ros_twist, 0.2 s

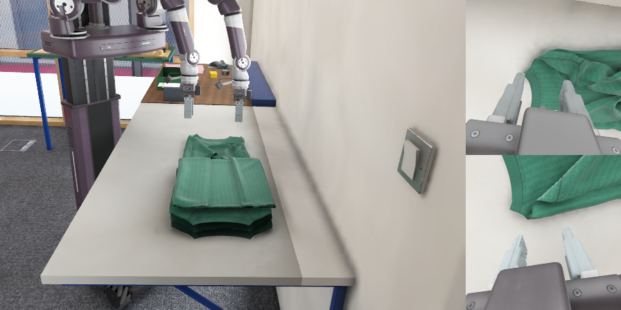R 338 124 121, 8 -10 -99, 61 -78 13, 50. L 476 276 103, 9 -11 -99, 59 -80 14, 50. Base. Camera 1397 -960 632, -55 72 -41, 78 62 5

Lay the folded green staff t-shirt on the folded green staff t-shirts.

right_twist: {linear: {x: -0.027, y: 0.071, z: -0.041}, angular: {x: -0.03, y: -0.03, z: 0.14}}
right_gripper: {position: 0.050}
left_twist: {linear: {x: -0.007, y: 0.014, z: -0.016}, angular: {x: -0.04, y: 0.00, z: 0.25}}
left_gripper: {position: 0.050}
cmd_vel: {linear: {x: 0.000, y: 0.000}, angular: {z: 0.00}}
